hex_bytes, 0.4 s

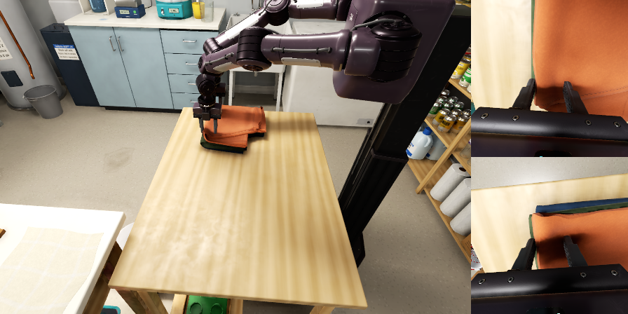R -97 644 1052, 0 100 0, 100 0 -8, 46. L -109 643 871, -1 100 0, 100 1 -7, 45. Base. Camera 1505, 1 68 74, 100 -1 0

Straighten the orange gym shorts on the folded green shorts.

8037647F58078007FA62D8077667EB7F57FC7FF613800800800
